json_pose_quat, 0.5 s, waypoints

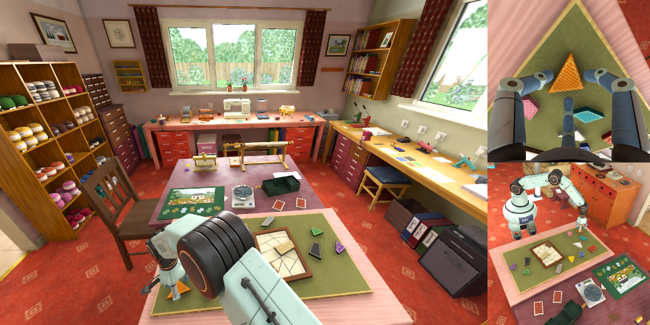R 442 417 46, 0 0 -100, 96 27 0, 54, tips 0 -35 147, 30 17 147, -30 17 147. Base. Head -6 30. Camera 59 201 794, 86 -9 -50, -10 -99 0
{"arm": {"position": [0.442, 0.417, 0.046], "rotation": [0.000, -0.606, -0.796, 0.000], "gripper": 0.054, "thumb": [0.000, -0.035, 0.147], "index": [0.030, 0.017, 0.147], "middle": [-0.030, 0.017, 0.147]}, "base": [0.000, 0.000, 0.000], "head": [-0.102, 0.521]}

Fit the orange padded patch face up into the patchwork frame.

{"arm": {"position": [0.442, 0.416, 0.033], "rotation": [0.001, -0.606, -0.796, -0.001], "thumb": [0.000, -0.036, 0.147], "middle": [-0.031, 0.017, 0.147]}}
